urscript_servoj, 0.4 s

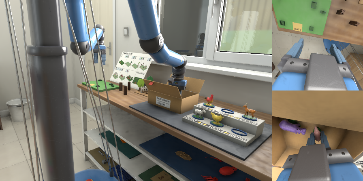R joints -14 22 55 0 -77 -10, 536 -105 38, -1 0 -100, 40 -91 0, 22. L joints 41 2 113 0 -115 -41, 346 450 210, 0 0 -100, 0 -100 0, 94. Torso joints 768. Base. Camera -309 -744 372, 62 74 -26, 77 -64 3
servoj([-0.2357, 0.3809, 0.9634, 0.0031, -1.3491, -0.1816]) # right
rq_move(195) # right
servoj([0.7235, 0.0381, 1.9770, 0.0009, -2.0102, -0.7226]) # left
rq_move(0) # left
set_torso([0.768])
set_base([0.000, 0.000, 0.0000])

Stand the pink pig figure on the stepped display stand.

servoj([-0.2041, 0.3260, 1.1870, 0.0037, -1.5172, -0.1081]) # right
rq_move(201) # right
servoj([0.7232, 0.0370, 1.9789, 0.0008, -2.0106, -0.7223]) # left
set_base([0.000, 0.000, -0.0001])
